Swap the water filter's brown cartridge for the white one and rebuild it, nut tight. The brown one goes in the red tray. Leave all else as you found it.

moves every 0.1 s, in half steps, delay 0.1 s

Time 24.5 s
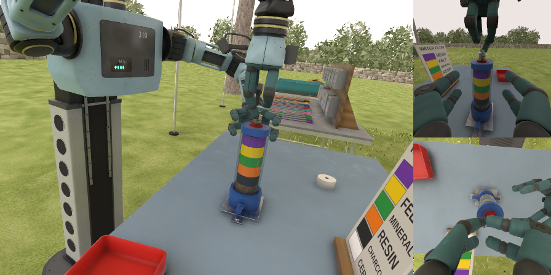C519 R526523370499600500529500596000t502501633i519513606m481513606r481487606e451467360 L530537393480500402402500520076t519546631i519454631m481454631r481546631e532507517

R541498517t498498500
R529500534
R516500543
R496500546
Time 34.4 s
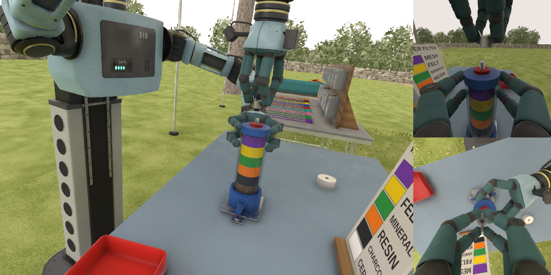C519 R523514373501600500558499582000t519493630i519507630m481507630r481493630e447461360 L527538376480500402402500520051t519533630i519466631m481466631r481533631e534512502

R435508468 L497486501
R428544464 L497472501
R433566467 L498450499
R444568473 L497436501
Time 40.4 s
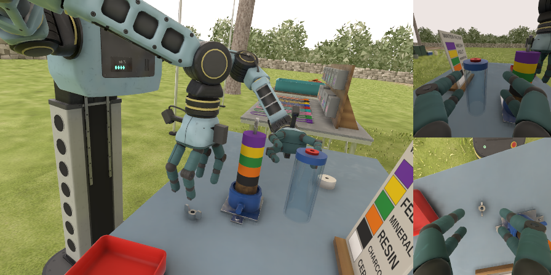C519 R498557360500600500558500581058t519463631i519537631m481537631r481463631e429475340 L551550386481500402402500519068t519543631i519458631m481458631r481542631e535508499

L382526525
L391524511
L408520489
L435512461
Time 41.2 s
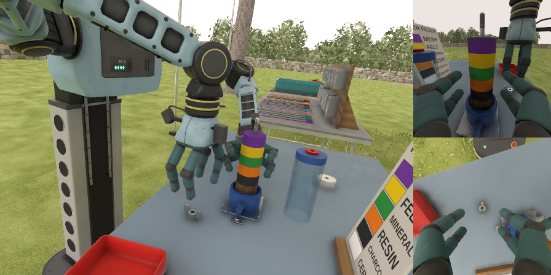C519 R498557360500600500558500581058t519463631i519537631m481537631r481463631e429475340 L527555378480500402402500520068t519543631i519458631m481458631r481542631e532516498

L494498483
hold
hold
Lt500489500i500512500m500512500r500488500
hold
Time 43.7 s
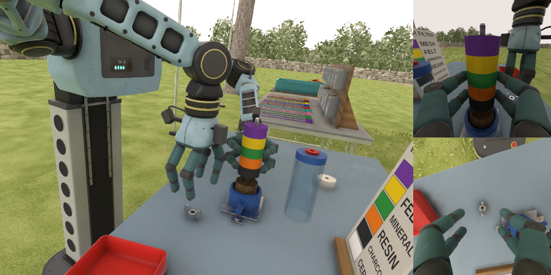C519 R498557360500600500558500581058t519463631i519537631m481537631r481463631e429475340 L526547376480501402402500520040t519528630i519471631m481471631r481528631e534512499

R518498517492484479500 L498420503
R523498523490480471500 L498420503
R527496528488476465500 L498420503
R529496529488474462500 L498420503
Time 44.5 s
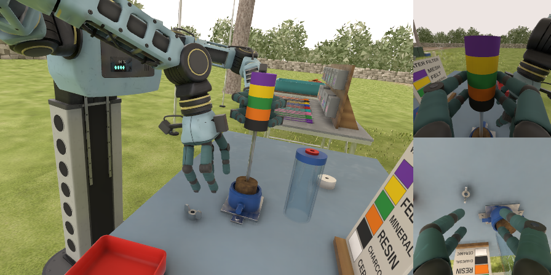C519 R508557367535593492535495594058t519463631i519537631m481537631r481463631e425477338 L527521376480500402402500520040t519528630i519471631m481471631r481528631e535500504

R530498527488474462500e485556482 L510468538
R530498527488474462500e486556485 L516484559
R530500527486474461500e488558488 L519494570
R528500526488474462500e487560490 L520498572e490470552
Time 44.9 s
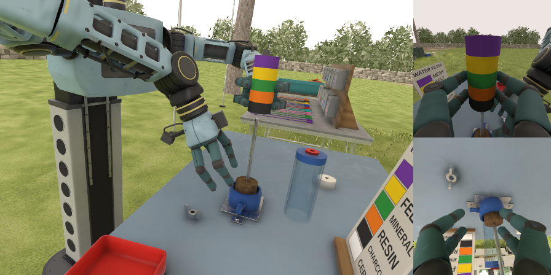C519 R514557371555583493519496598058t519463631i519537631m481537631r481463631e423486335 L529516383481500402402500519040t519528630i519471631m481471631r481528631e535495512

R525500520489478468500e487552490 L521498571
R517498515494484475500e490544494 L521498571
R509500508 L522500572
L521502573
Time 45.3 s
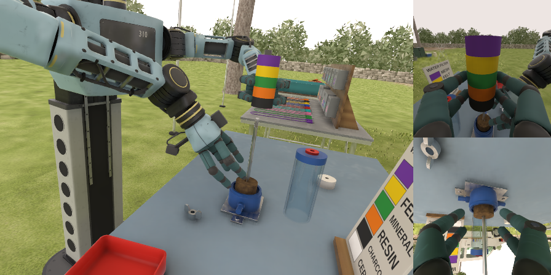C519 R518557375569572496507500600058t519463631i519537631m481537631r481463631e421493334 L533516395481500402402500519040t519528630i519471631m481471631r481528631e532490522

L521498573
R497498501498500499500 L521500571
L518498560
R497500501 L513500545
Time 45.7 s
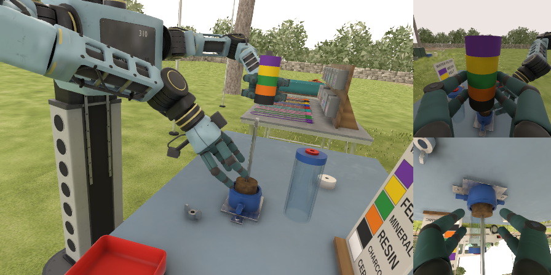C519 R519557375571571496506500600058t519463631i519537631m481537631r481463631e421494334 L537516407481500402402500519040t519528630i519471631m481471631r481528631e528489531

L505500526
L502500513
hold
hold
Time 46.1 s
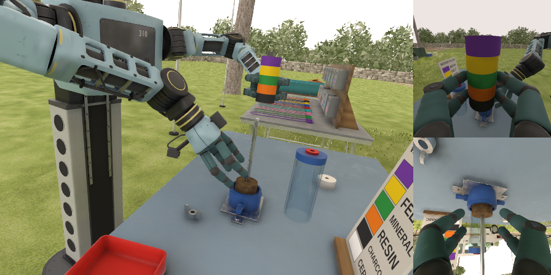C519 R519557375571571496506500600058t519463631i519537631m481537631r481463631e421494334 L538516412480500402402500520040t519528630i519471631m481471631r481528631e526488533

hold
hold
Lt500488498i500524492m500524492
L497498498
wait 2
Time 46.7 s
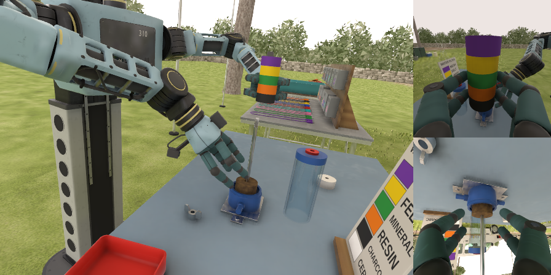C519 R519557375571571495506500600058t519463631i519537631m481537631r481463631e421494334 L538516411480500402402500520040t519529631i519472631m481471631r481528631e527488533

hold
R507500500
R519504500e514512504
R536508498e525522508
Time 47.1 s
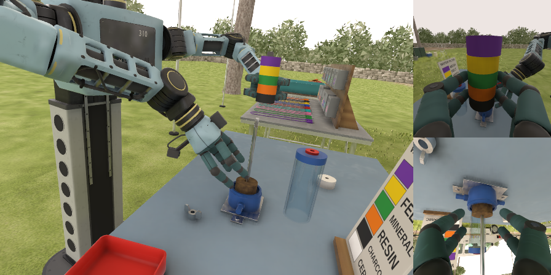C519 R519557375571571495506500600058t519463631i519537631m481537631r481463631e422494334 L538516411480500402402500520040t519529631i519472631m481471631r481528631e527489533

R548514498 L497498501
R545512499
R535510500
R519504500
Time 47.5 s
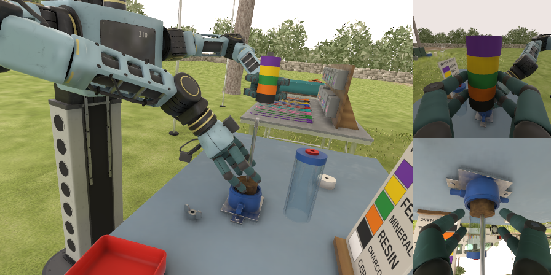C519 R527559375570571496506500600058t519463631i519537631m481537631r481463631e428498336 L538516411480500402402500520040t519529631i519472631m481471631r481528631e526489533

hold
hold
Rt500506500i500494500m500494500r500506500
Rt500512500i500488500m500488500r500512500
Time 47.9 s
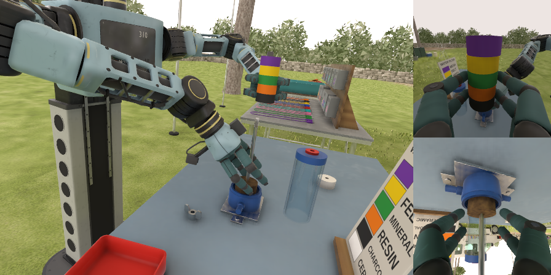C519 R529559375571571496506500600058t519463631i519537631m481537631r481463631e429498337 L538516411480500402402500520040t519529631i519472631m481471631r481528631e526489533

Rt500512500i500488500m500488500r500512500
Rt500512500i500488500m500488500r500512500
Rt500501500i500498500m500498500r500502500
Rt500506498i500489497m500492497r500508497
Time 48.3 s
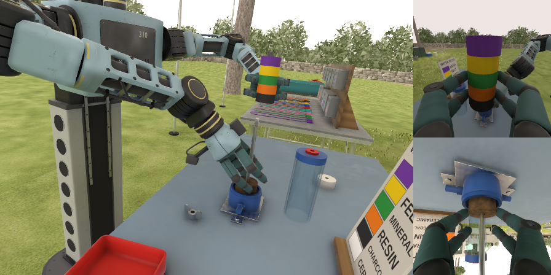C519 R529559374571571495506500600042t519472632i519530632m481524631r481476631e429498337 L538516411480500402402500520040t519529631i519472631m481471631r481528631e526489533

Rt500513496i500479494m500485494r500515494 Lt500486497i500522493
Rt500517495i500473491m500479492r500521492
Rt500517495i500475492m500484494r500516494
Rt500519495i500472491m500489496r500511496
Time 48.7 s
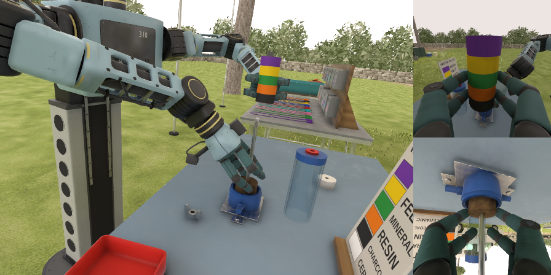C519 R529560375571571495506500600040t519472631i519529631m481510626r481490626e429498337 L538516411480500402402500520040t519529631i519472631m481471631r481528631e526489533

Rm500495499r500505499
hold
hold
R497486501
R497472501
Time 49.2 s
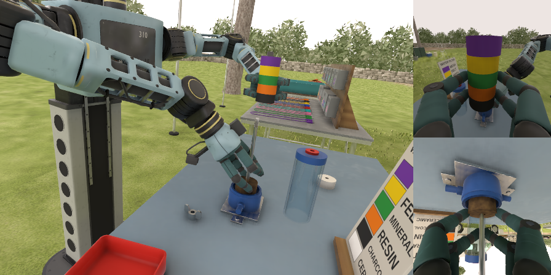C519 R529559374571571496506500600040t519473631i519529631m481506626r481494626e429498337 L538516411480500402402500520040t519529631i519472631m481471631r481528631e526489533

R497446501
R497424501e493462496
R497408501e490452497
R497400501e491446499
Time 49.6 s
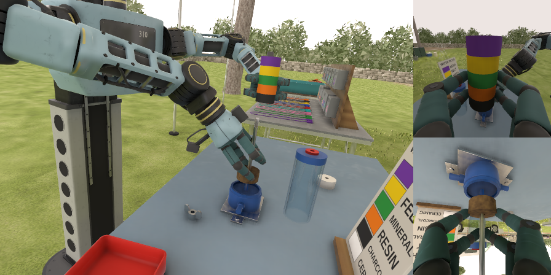C519 R529548374571571495506500600040t519473631i519529631m481506626r481494626e427492336 L538516411480500402402500520040t519529631i519472631m481471631r481528631e527488533

R497402501e491454499
R497400501e490456501
R497398501e492458502
R497402501e492456505
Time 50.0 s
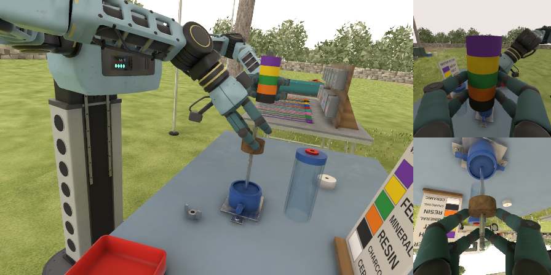C519 R529531374571571495506500600040t519473631i519529631m481506626r481494626e425484336 L538516411480500402402500520040t519529631i519472631m481471631r481528631e526488533

R497402501
R497404501
R496418500
R491438495
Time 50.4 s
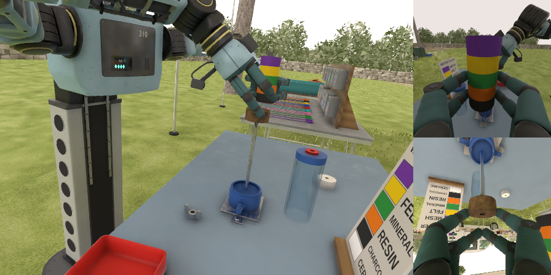C519 R529515374571571496506500600040t519473631i519529631m481506626r481494626e424478337 L538516411480500402402500520040t519529631i519472631m481471631r481528631e526489533

R480470479500502500500
R464498460
R444526438500506500500
R428544422501506498500e409528476
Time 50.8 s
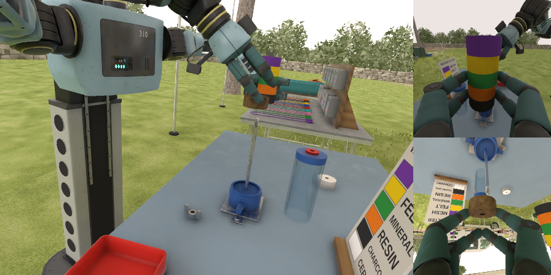C519 R524513369571571495507500600040t519473631i519529631m481506626r481494626e418479335 L538516411480500402402500520040t519529631i519472631m481471631r481528631e526489533

R418558411500508500500
R416564407500508500500
R416566407502508501500
R417568408502508501500
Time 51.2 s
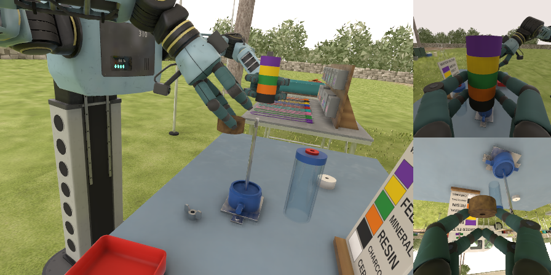C519 R510524353571570492512500599040t519473631i519529631m481506626r481494626e399485332 L538516411480500402402500520040t519529631i519472631m481471631r481528631e526489533

R417568408500508500500
R417568408499508502500
R417566408499508502500
R419566409499508502500
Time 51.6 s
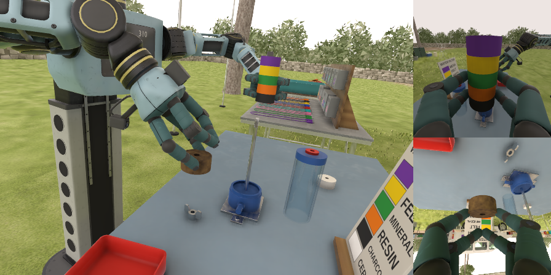C519 R496535337570570489516499599040t519473631i519529631m481506626r481494626e381492335 L538516411480500402402500520040t519529631i519472631m481471631r481528631e526489533

R419566409499508502500
R419566409500508500500
R423562414500508500500
R431556424500508500500
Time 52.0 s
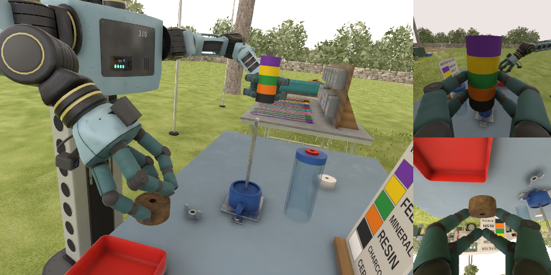C519 R483547322570570486520499598040t519473631i519529631m481506626r481494626e369496340 L538516411480500402402500520040t519529631i519472631m481471631r481528631e527489533

R448542443
R464528462499504502500
R481512481
R491504492
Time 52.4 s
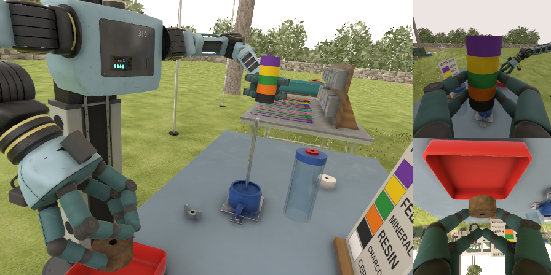C519 R475553314569571484523500597040t519473631i519529631m481506626r481494626e366496342 L538516411480500402402500520040t519529631i519472631m481471631r481528631e527489533

hold
hold
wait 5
R501496503
hold
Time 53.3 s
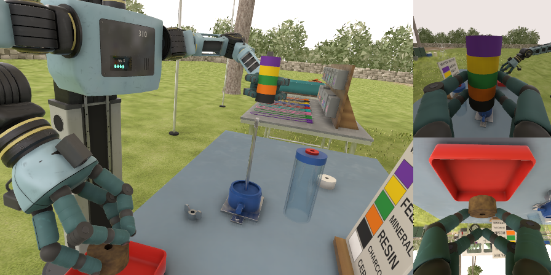C519 R475553313569571484523500597040t519473631i519529631m481506626r481494626e366496342 L538516411480500402402500520040t519529631i519472631m481471631r481528631e527489533

hold
hold
R495508504
R492520505
R488540504
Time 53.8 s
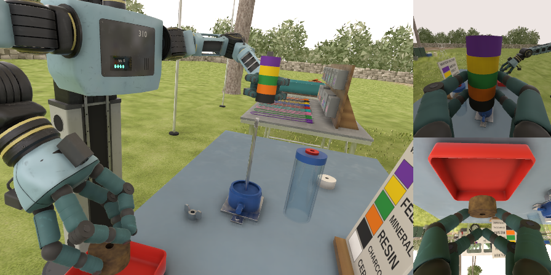C519 R475554314569571484523500597040t519473631i519529631m481506626r481494626e366496342 L538516411480500402402500520040t519529631i519472631m481471631r481528631e527489533

R486554503
R489562503
R493560503
R496548502
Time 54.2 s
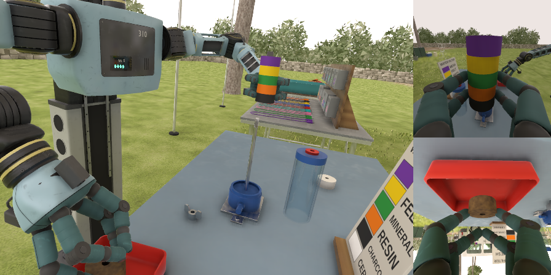C519 R474563314569571484523500597040t519473631i519529631m481506626r481494626e367497341 L538516411480500402402500520040t519529631i519472631m481471631r481528631e527489533

R498532503
R499516502
hold
R499500502
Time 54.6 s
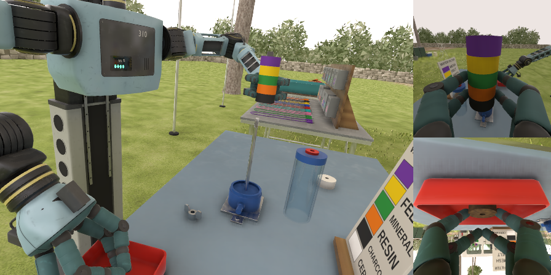C519 R474568314569571484523500597040t519473631i519529631m481506626r481494626e368497341 L538516411480500402402500520040t519529631i519472631m481471631r481528631e526489533

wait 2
Rt500509498i500485497m500498499r500502499
Rt500501500i500501500m500499500r500499500
Rt500498500i500502500m500502500r500498500
Rt500496500i500504500m500504501r500496501
Rt500489500i500509500m500519503r500482503
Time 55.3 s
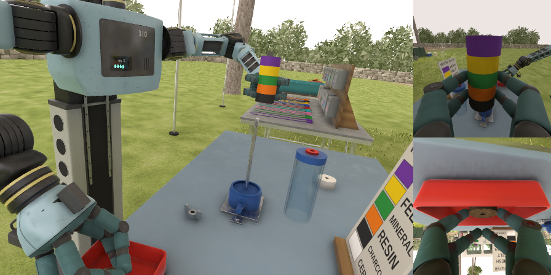C519 R474568314569571484523500597045t519471631i519532631m481508626r481492626e368497341 L538516411480500402402500520040t519529631i519472631m481471631r481528631e527489533

Rt500487500i500512499m500525504r500476504
Rt500493500i500506500m500523504r500477504
Rt500499500i500500499m500516502r500484502
Rt500503500i500497500m500509501r500491501
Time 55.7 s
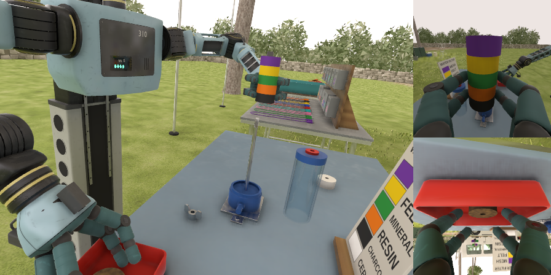C519 R474568314569571484523500597063t519461631i519540631m481531630r481469630e368497341 L538516411480500402402500520040t519529631i519472631m481471631r481528631e527489533

Ri500497500r500495501
R499494502m500503500
R499484502r500498500
R499464502
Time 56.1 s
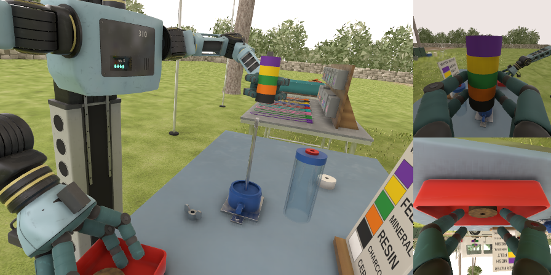C519 R474568314569571484523500597058t519463631i519537631m481536631r481464631e368497341 L538516411480500402402500520040t519529631i519472631m481471631r481528631e527489533

R497442501
R497418501
R499400502
R499392502e480502514 Le503500499
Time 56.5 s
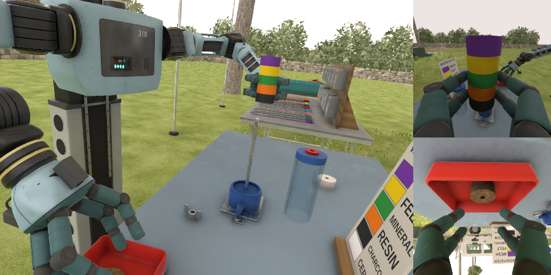C519 R473556314569571484523500597058t519463631i519537631m481537631r481463631e364496343 L538516411480500402402500520040t519529631i519472631m481471631r481528631e527489533

R499394502
R501410503
R499436502
R499462502
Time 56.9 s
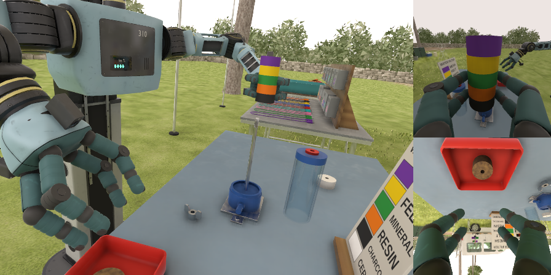C519 R473540314568571484523500597058t519463631i519537631m481537631r481463631e362496345 L538516411480500402402500520040t519529631i519472631m481471631r481528631e527489533

R499480502500500500500
hold
hold
hold
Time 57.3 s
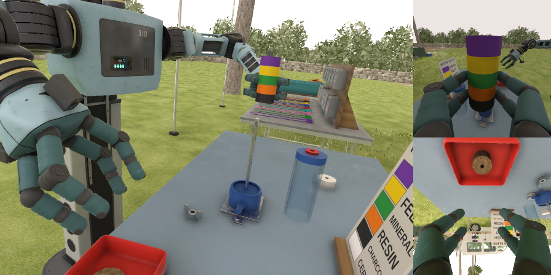C519 R473538314568571484523500597058t519463631i519537631m481537631r481463631e362496345 L538516411480500402402500520040t519529631i519472631m481471631r481528631e527489533

hold
B500501502
B501502505
B503504509
B504506512
B504507516
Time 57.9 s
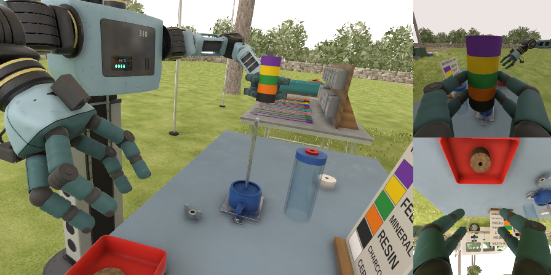C519 R477538315569571485521500598058t519463631i519537631m481537631r481463631e366496344 L540516414482500402402500518040t519529631i519472631m481471631r481528631e526489536

B505508519
B506509521
B506511522
B506511523
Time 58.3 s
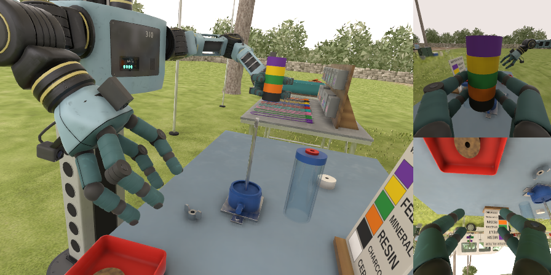C519 R488538320569571489516500599058t519463631i519537631m481537631r481463631e377496343 L546516422487500401401500513040t519529631i519472631m481471631r481528631e526489544

B506511523
B506510523
B506510522
B506509520
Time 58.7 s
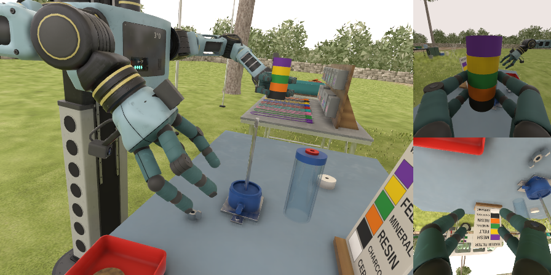C519 R502538328570571493510500600058t519463631i519537631m481537631r481463631e389496343 L553516433494500400400500506040t519529631i519472631m481471631r481528631e524489553

B505508518
B504507515
B503506512
B503504508
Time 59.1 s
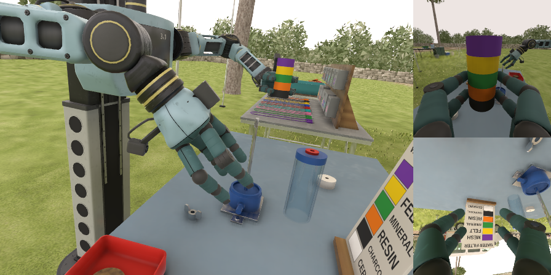C519 R512538334570571497505500600058t519463631i519537631m481537631r481463631e397496343 L557516441499500400400500501040t519529631i519472631m481471631r481528631e523489559

B501502505
hold
hold
hold
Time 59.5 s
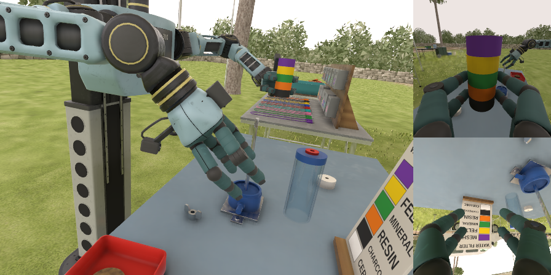C519 R514538335570571498504500600058t519463631i519537631m481537631r481463631e399496343 L558516443500500400400500500040t519529631i519472631m481471631r481528631e523489560

Lt500487497m500524491r500477491
hold
L499498502
hold
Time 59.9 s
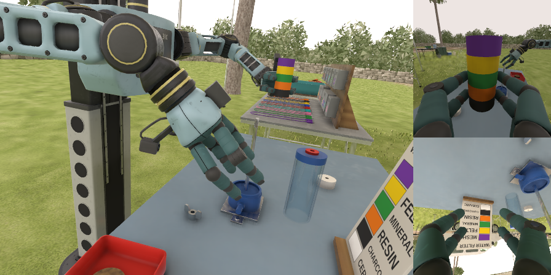C519 R514538335570571498504500600058t519463631i519537631m481537631r481463631e399496343 L558516443500500400400500500040t519529631i519472631m481471630r481528630e523489560

hold
R508496507
R519492516
R543484530500502500500
R562478544
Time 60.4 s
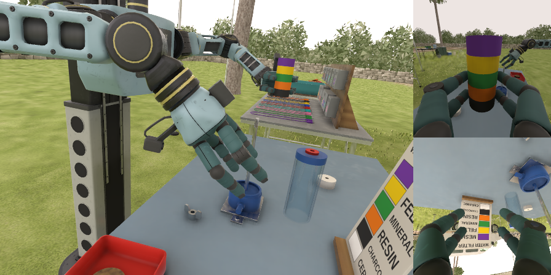C519 R517537337570571498504500600058t519463631i519537631m481537631r481463631e402496342 L558516443500500400400500500040t519529631i519472631m481471630r481528630e523489560

R584472558500504500500
R595468566
R604464572498504499500
R605462574499504497500
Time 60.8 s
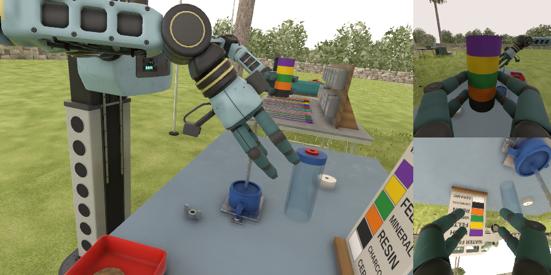C519 R533532347570572496506500600058t519463631i519537631m481537631r481463631e418492338 L558516443500500400400500500040t519529631i519472631m481471630r481528630e523489560

R607462574499504497500e626468501
R607462574501504498500
R606464573500504500500
R605466574498504499500
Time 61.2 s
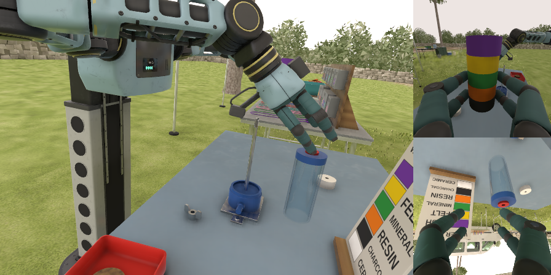C519 R551526359570571495508500600058t519463631i519537631m481537631r481463631e440487339 L558516443500500400400500500040t519529631i519472631m481472630r481528630e523489560

R604474579499504497500
R602484582499504497500
R597500586501504498500e616492560
R594518589499504497500e609496568
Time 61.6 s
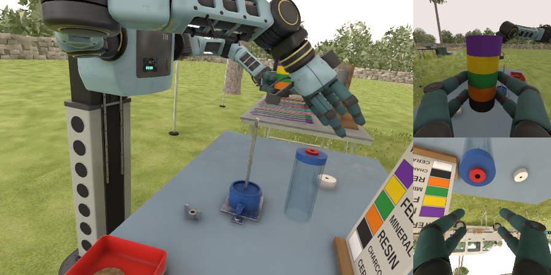C519 R570523373570571493510500599058t519463631i519537631m481537631r481463631e461484346 L558516443500500400400500500040t519529631i519472631m481472630r481528630e523489560

R583540592499504497500
R569560591499504497500
R551578586
R538594581500502500500
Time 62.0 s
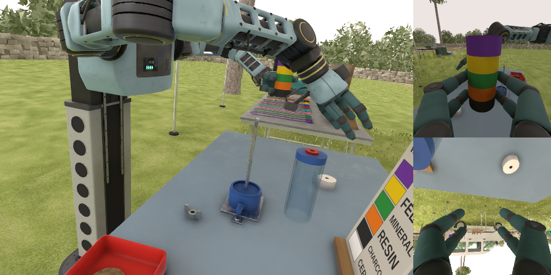C519 R583532388570571491513500599058t519463631i519537631m481537631r481463631e476487358 L558516443500500400400500500040t519529631i519472631m481472630r481528630e523489560

R526604576500502500500
R520608572e548548559
R515602568499502497500
R512590558
